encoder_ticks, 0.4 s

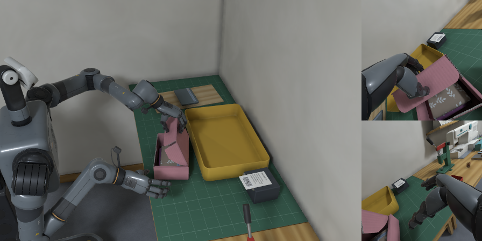R joints -18 1 -31 144 -41 -70 97, 473 -183 930, 75 39 -54, 46 -89 0, 96, tips 16 -11 122, 29 105 124, 6 105 125, -18 105 121. L joints 66 55 -58 114 53 -70 54, 615 52 960, 7 -3 -100, -94 34 -7, 40, tips 17 -19 123, 26 -75 125, 6 -75 124, -15 -74 121. Torso joints 554. Base. Camera 266 -1124 1912, 25 77 -59, 95 -31 0
1838,2065,1700,3681,1587,1254,3149,96,16,-11,122,29,105,124,6,105,125,-18,105,121,2803,2677,1393,3342,2655,1249,2659,40,17,-19,123,26,-75,125,6,-75,124,-15,-74,121,554,0,0,2048

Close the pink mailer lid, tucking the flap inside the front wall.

1840,2064,1703,3680,1589,1253,3147,96,17,-11,123,29,105,124,6,105,125,-18,104,121,2714,2718,1382,3423,2520,1311,2722,20,17,-26,122,26,-70,124,6,-72,123,-14,-71,121,554,0,0,2048
